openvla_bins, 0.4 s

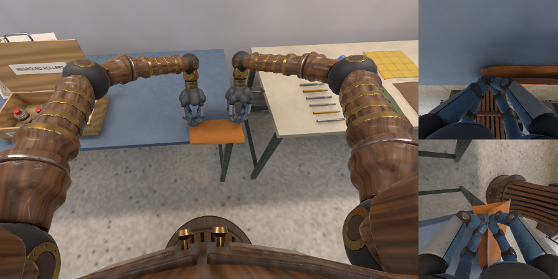R 146 -102 939, 3 84 54, -67 42 -62, 3, tips 0 -12 177, 12 2 176, 1 11 175, -10 -2 175. L -77 -89 933, 3 85 53, 67 -41 62, 4, tips 0 8 181, 8 -3 183, -4 -16 179, -14 -1 177. Base. Camera 793, 0 -51 -86

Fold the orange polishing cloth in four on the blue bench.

128 127 136 124 128 129 0 128 128 128 128 128 128 128 128 128 128 128 128 127 127 136 123 129 127 0 128 128 128 128 128 128 128 128 128 128 128 128 128 128 128
